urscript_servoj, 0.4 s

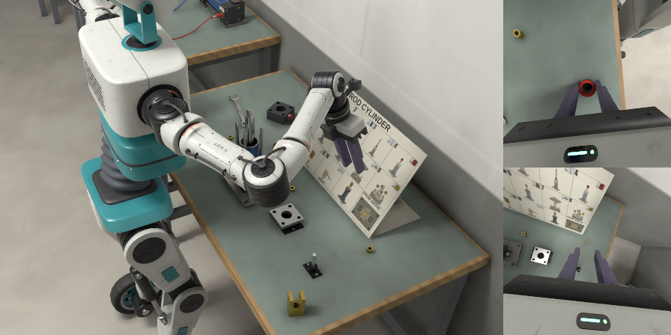R joints 99 76 -84 113 -100 92 24, 466 -407 308, 31 -13 -94, 17 -97 19, 36. L joints 79 93 -121 128 -108 50 -53, 241 339 35, 0 -21 -98, -100 0 0, 41. Torso joints 383. Base. Camera -292 -1310 1278, 35 68 -65, 89 -45 1
servoj([1.7280, 1.3290, -1.4707, 1.9762, -1.7381, 1.6119, 0.4249]) # right
rq_move(183) # right
servoj([1.3778, 1.6186, -2.1180, 2.2361, -1.8798, 0.8682, -0.9221]) # left
rq_move(174) # left
set_torso([0.383])
set_base([0.000, 0.000, 0.0000])

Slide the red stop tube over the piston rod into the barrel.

servoj([1.7282, 1.3303, -1.4705, 1.9770, -1.7379, 1.6117, 0.4246]) # right
servoj([1.3946, 1.6482, -2.0865, 2.2650, -1.8543, 0.9144, -0.9348]) # left
rq_move(195) # left
set_base([0.000, 0.000, -0.0002])
